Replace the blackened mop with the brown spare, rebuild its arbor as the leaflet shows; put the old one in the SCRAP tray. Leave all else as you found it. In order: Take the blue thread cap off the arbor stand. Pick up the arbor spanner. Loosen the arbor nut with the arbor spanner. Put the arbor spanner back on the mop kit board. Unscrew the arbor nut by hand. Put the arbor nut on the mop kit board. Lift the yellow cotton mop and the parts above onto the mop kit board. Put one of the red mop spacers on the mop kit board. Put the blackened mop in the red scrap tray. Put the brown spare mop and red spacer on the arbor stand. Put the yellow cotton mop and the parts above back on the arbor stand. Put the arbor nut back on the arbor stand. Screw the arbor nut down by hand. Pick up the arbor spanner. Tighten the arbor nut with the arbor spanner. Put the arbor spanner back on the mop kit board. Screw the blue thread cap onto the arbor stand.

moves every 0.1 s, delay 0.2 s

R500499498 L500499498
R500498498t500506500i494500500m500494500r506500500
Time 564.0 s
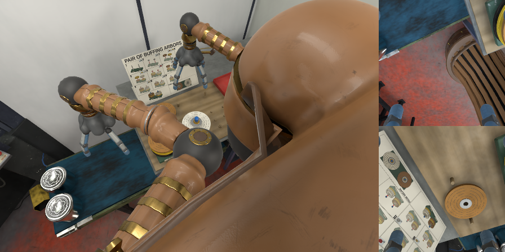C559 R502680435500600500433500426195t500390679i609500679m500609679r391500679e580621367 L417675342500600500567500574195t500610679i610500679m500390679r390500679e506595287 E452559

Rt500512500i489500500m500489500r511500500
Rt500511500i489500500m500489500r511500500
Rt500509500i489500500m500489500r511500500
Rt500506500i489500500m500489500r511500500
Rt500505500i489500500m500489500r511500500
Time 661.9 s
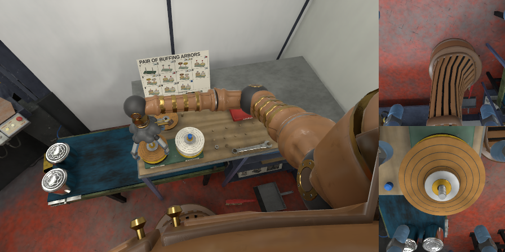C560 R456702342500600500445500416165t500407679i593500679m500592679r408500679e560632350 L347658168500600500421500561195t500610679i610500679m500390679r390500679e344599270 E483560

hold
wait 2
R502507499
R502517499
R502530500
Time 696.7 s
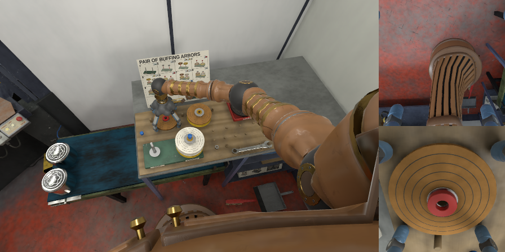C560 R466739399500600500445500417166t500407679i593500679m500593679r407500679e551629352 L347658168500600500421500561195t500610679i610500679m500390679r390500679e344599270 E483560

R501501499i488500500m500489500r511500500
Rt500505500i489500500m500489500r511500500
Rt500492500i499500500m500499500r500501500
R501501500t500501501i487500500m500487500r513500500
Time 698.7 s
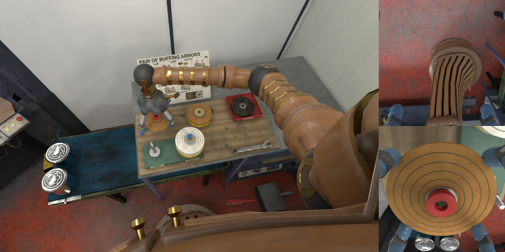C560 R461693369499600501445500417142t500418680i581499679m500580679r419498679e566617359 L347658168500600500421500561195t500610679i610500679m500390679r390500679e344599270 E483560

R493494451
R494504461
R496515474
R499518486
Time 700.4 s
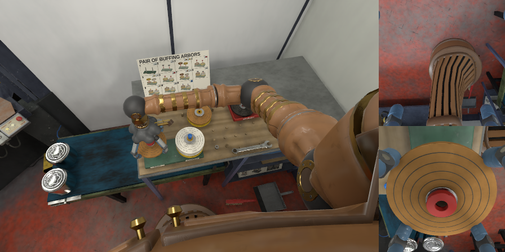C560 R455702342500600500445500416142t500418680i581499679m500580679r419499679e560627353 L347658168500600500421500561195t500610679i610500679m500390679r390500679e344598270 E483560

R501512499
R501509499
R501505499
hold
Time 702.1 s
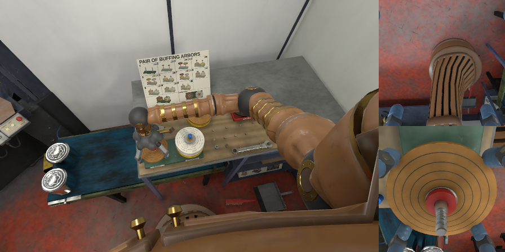C560 R455719342500600500445500416142t500418680i581499679m500580679r420498679e559634349 L347658168500600500421500561195t500610679i610500679m500390679r390500679e344598270 E483560

R501509499
R501504499
hold
hold
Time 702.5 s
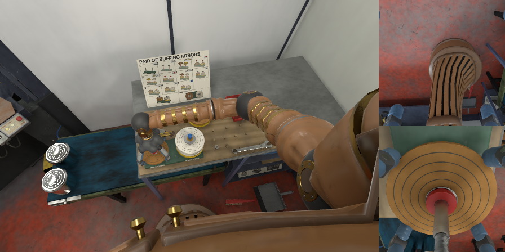C560 R455727342500600500445500416142t500418680i581499679m500580679r420498679e558636347 L347658168500600500421500561195t500610679i610500679m500390679r390500679e344598270 E483560

R501499499
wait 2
Rt500510500i481502499m500482499r518502499
Rt500499500i500500501m500500501r500500501
R501498499i501500500m500501500r499500500
R501496499t500499500i501500500m500502500r499500500
R501489499t500499500i501500500m500502500r499501500
R501480499t500498500i502501500m500502500r498500500
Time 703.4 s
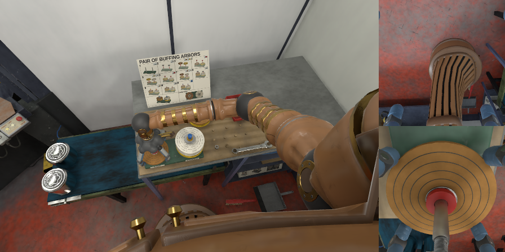C560 R455727342500600500445500416146t500416680i583498679m500581679r418498679e558636346 L347658168500600500421500561195t500610679i610500679m500390679r390500679e344598270 E483560

R501465499t500493500i508501500m500508500r492501500
R502453500t500491500i509501500m500510500r490501500
R502448500t500494500i507501500
R501447500
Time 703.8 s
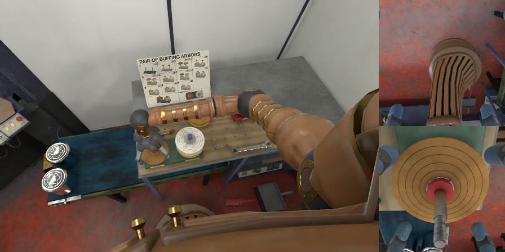C560 R455718342500600500445500417152t500413680i586499679m500584679r415498679e559633349 L347658168500600500421500561195t500610679i610500679m500390679r390500679e344598270 E483560

R502450500
R504456503
R512469511
R521481520r500501500
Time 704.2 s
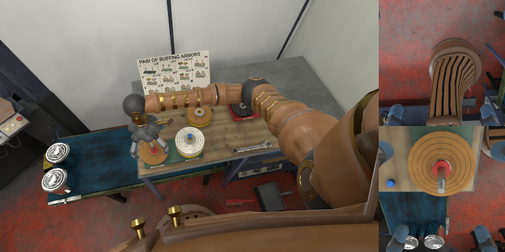C560 R456696342499600500445500417166t500407680i593500679m500592679r407499679e560626354 L347658168500600500421500561195t500610679i610500679m500390679r390500679e344598270 E483560

R531492530
R538499536
R540504538
R539504538
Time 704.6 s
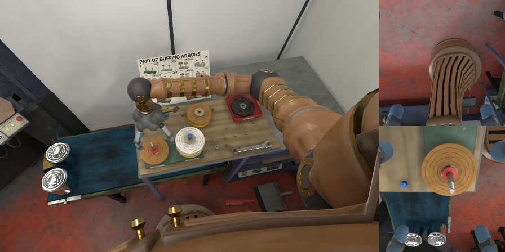C560 R464687351500600500445500416166t500407680i593500679m500592679r407500679e569620357 L347658168500600500421500561195t500610679i610500679m500390679r390500679e344598270 E483560

R538504538
R538505538
R539505538
R539505538
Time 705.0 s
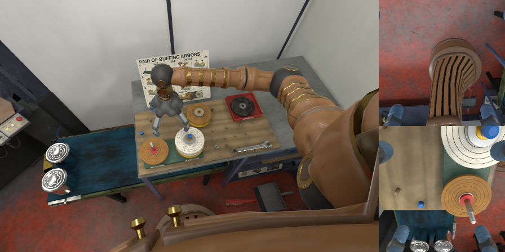C560 R480689368500600500445499416166t500407680i593500679m500592679r407500679e584617355 L347658168500600500421500561195t500610679i610500679m500390679r390500679e344598270 E483560

R538508537e521497493
R538512537
R537516535
R535519533
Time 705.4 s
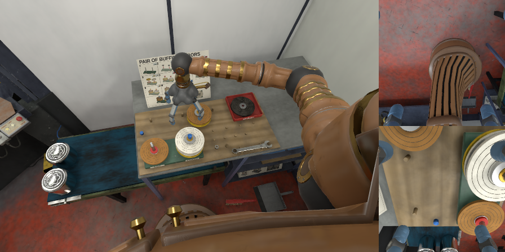C560 R497692385500600499445499416166t500407680i593500679m500592679r407500679e596614353 L347658168500600500421500561195t500610679i610500679m500390679r390500679e344598270 E483560

R529528528
R524537522
R516545514
R509546508
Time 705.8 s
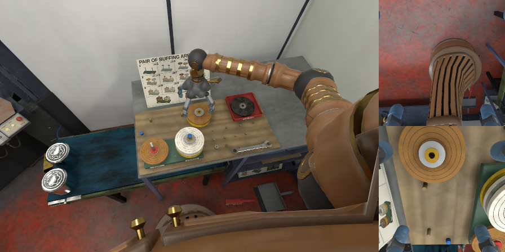C560 R511701400500600499445499416166t500407680i593500679m500592679r407500679e602614350 L347658168500600500421500561195t500610679i610500679m500390679r390500679e343598270 E483560

R504535502
R502521499
R501511498
R501505499
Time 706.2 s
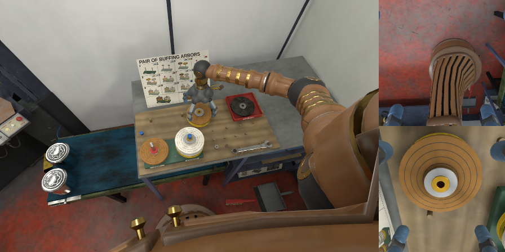C561 R516720404500600499445499416166t500407680i593500679m500592679r407500679e599621347 L347658168500600500421500561195t500610679i610500679m500390679r390500679e344598270 E483560

hold
hold
R501507499
R502516500
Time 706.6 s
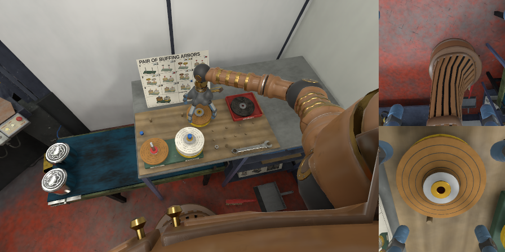C560 R516723404500600500445500417166t500407680i593500679m500592679r407500679e598622347 L347658168500600500421500561195t500610679i610500679m500390679r390500679e344598270 E483560

R502527500
R501534500
R501528499501500500500
R502517499
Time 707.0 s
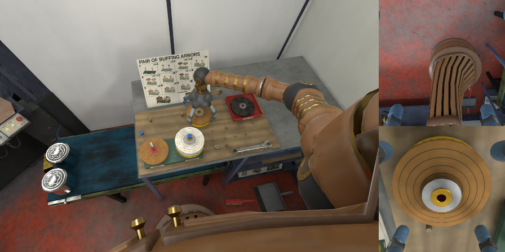C560 R516730405500600499445500416166t500407680i593500679m500592679r407500679e596625346 L347658168500600500421500561195t500610679i610500679m500390679r390500679e344598270 E483560

R502508499
R501503499
hold
hold
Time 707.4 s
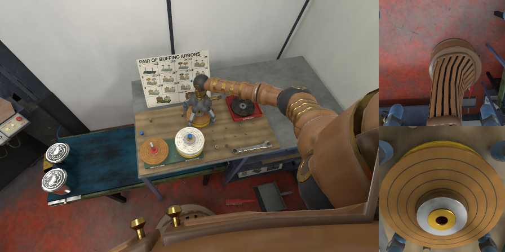C561 R516739405500600500445500416166t500407680i593500679m500592679r407500679e592628345 L347658168500600500421500561195t500610679i610500679m500390679r390500679e344598270 E483560

R501500499t500503500i498500500m500498500r502500500
R501501499t500508500i492500500m500493500r507500500
R501501499t500511500i489500500m500489500r511500500
Rt500509499i489500500m500489500r511500500
R501500499t500506499i489500500m500489500r511500500
